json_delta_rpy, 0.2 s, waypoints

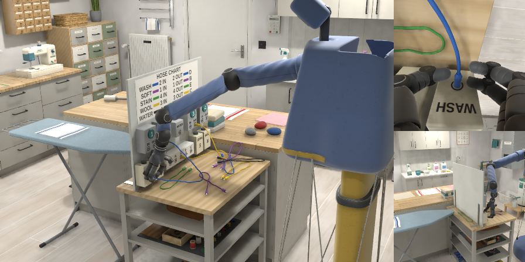R 903 74 76, 27 1 -96, -1 100 0, 28, tips 0 -26 159, 15 25 160, -15 24 160. Base. Camera -516 1993 1134, 49 -81 -32, -86 -51 -2

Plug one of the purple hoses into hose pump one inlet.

{"arm": {"position": {"x": -12.0, "y": -0.5, "z": 3.7}, "rotation": {"roll": 0.0, "pitch": 0.1, "yaw": 0.0}, "grip": 0.17, "thumb": {"thumb_x": 0.0, "thumb_y": 0.4, "thumb_z": -0.1}, "index": {"index_x": 0.0, "index_y": -0.8, "index_z": -0.2}, "middle": {"middle_x": 0.0, "middle_y": 0.5, "middle_z": 0.1}}}
